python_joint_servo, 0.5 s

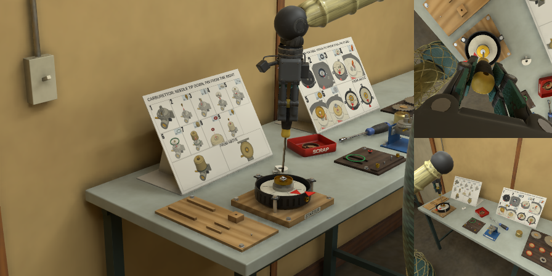R joints 134 43 53 121 -65 -73 -150, 612 -160 267, 1 0 -100, 55 -84 1, 31. Torso joints 655. Camera -315 1297 809, 60 -73 -34, -77 -63 -1
arm.servo_j([2.345, 0.758, 0.931, 2.107, -1.133, -1.265, -2.618])
arm.gripper.move(0.031)
torso.move(0.655)

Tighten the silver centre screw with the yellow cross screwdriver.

arm.servo_j([2.336, 0.761, 0.926, 2.115, -1.146, -1.255, -2.608])
arm.gripper.move(0.000)
